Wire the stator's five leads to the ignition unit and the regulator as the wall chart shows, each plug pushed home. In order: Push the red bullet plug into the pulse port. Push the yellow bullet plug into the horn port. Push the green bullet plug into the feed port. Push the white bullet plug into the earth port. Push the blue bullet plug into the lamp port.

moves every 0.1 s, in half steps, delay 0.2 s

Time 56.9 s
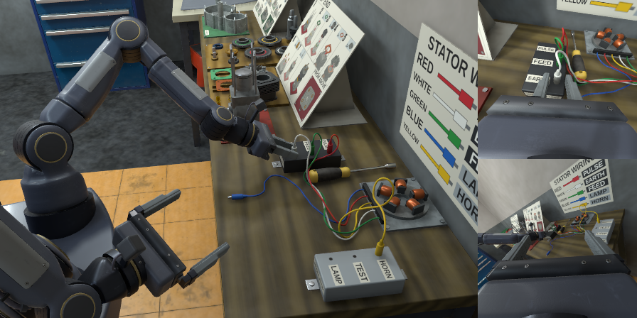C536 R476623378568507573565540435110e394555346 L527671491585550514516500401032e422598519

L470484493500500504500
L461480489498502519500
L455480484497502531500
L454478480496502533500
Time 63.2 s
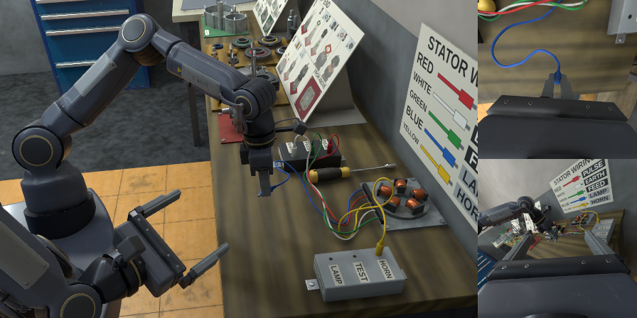C536 R476623378568507573565540435110e394555346 L507661437512599493494494400012e439588489

L555492430497504462500
L555496430497506462500
L552500433497506463500
L549502439497504463500
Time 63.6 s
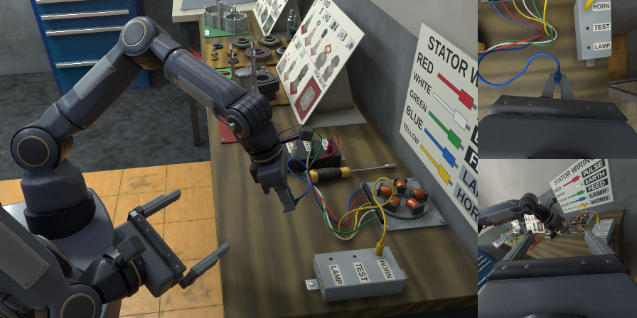C536 R476623378568507573565540435110e394555347 L521659419541590490487494401012e442587479

L545506443497504462500
L543508449497504462500
L537510457497504463500
L529512465497506463500
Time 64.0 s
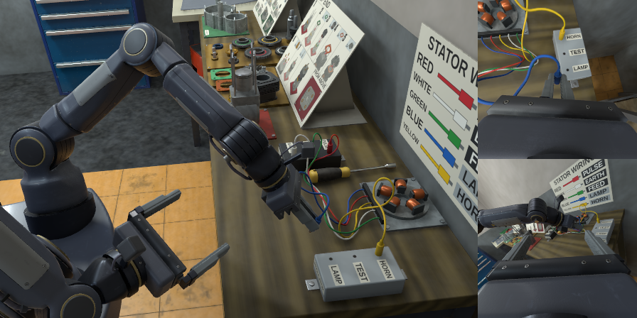C536 R476623378568507573565540435110e394555347 L530660408561578486483496402012e444587471

L520514474497506463500
L512516483498504466500
L506512492498504475500
L502506496498502484500
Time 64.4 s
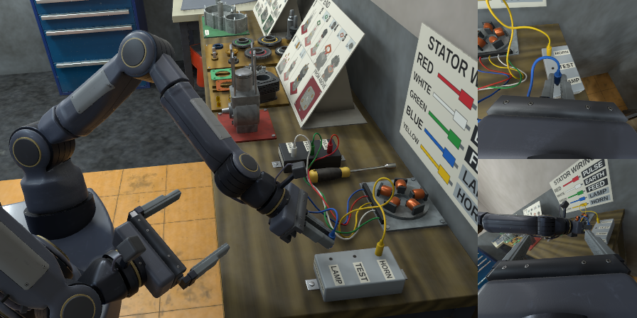C536 R476623377568507573565540435110e394555347 L536663400579559482478499402012e445587462

L500500500500500491500
L499498502500500496500
hold
hold
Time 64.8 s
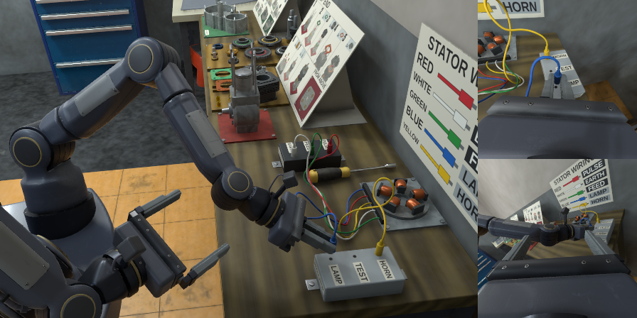C536 R476623378568507573565540435110e394555346 L537665399584550480477500403012e448591462

hold
hold
L497496503
hold
L497498503
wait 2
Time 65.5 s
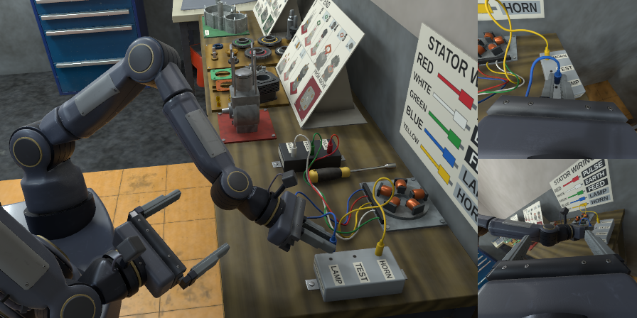C536 R476623378568507573565540435110e394555346 L537665399584550480477500403012e448591462

hold
L497508501499500502500
L497518501501500503500
L497518501
L498514499
L497516501499500502500
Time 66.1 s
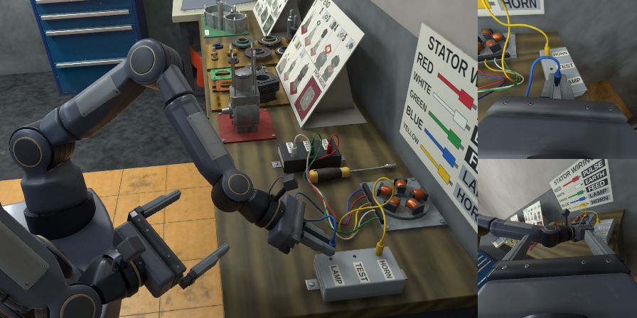C536 R476623378568507573565540435110e394555346 L537668399584551480477500403012e449592462

L497520503501500503500
L495526502502500505500
L492532503501500507500
L492534503500500509500
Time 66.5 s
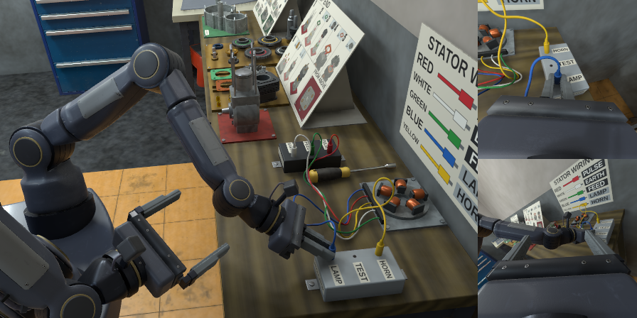C536 R476623378568507573565540435110e394554346 L537671399583552481477501403012e450594461

L492540503
L492542503
L492540503
L495526502501502507500
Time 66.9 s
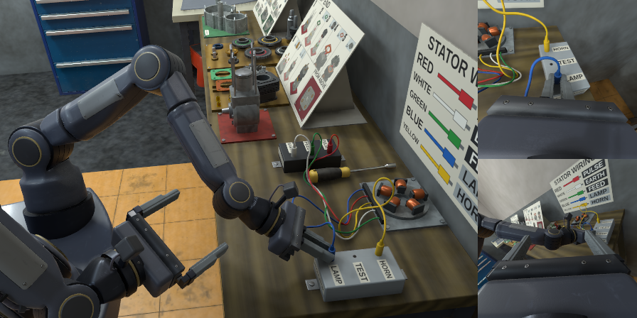C536 R476623378568507573565540435110e394554346 L537672399584551480477500403012e451595462

L495510502501502503500
L497506503
hold
hold
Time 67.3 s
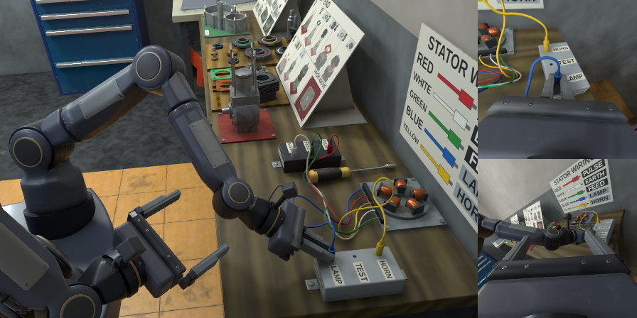C536 R476623378568507573565540435110e394555346 L537672399584551480476500403012e450595462

hold
L497500501
L497496501500500500500
L497494501
hold
